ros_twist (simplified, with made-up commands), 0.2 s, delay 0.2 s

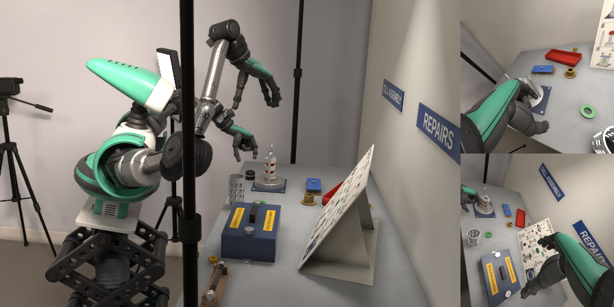R 434 -244 423, 0 -1 -100, 91 42 0, 96, tips 15 -12 123, 21 106 124, 4 106 125, -13 107 122, -28 104 102. L 472 147 151, 13 -25 -96, -92 -40 -2, 36, tips 15 -12 125, 15 -81 125, 7 -44 74, -10 -40 66, -21 -39 59. Base. Camera 253 -1455 629, 9 96 -28, 100 -9 1

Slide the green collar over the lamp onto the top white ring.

right_twist: {linear: {x: 0.000, y: 0.000, z: 0.000}, angular: {x: 0.00, y: 0.00, z: 0.00}}
right_gripper: {position: 0.096}
right_thumb: {thumb_x: 0.000, thumb_y: 0.000, thumb_z: 0.000}
right_index: {index_x: 0.000, index_y: 0.000, index_z: 0.000}
right_middle: {middle_x: 0.000, middle_y: 0.000, middle_z: 0.000}
right_ring: {ring_x: 0.000, ring_y: 0.000, ring_z: 0.000}
right_little: {little_x: 0.000, little_y: 0.000, little_z: 0.000}
left_twist: {linear: {x: 0.003, y: -0.093, z: -0.049}, angular: {x: 0.22, y: 0.04, z: -0.63}}
left_gripper: {position: 0.036}
left_thumb: {thumb_x: 0.000, thumb_y: 0.000, thumb_z: 0.000}
left_index: {index_x: 0.000, index_y: 0.000, index_z: 0.000}
left_middle: {middle_x: 0.000, middle_y: 0.000, middle_z: 0.000}
left_ring: {ring_x: 0.000, ring_y: 0.000, ring_z: 0.000}
left_little: {little_x: 0.000, little_y: 0.000, little_z: 0.000}
cmd_vel: {linear: {x: 0.000, y: 0.000}, angular: {z: 0.00}}
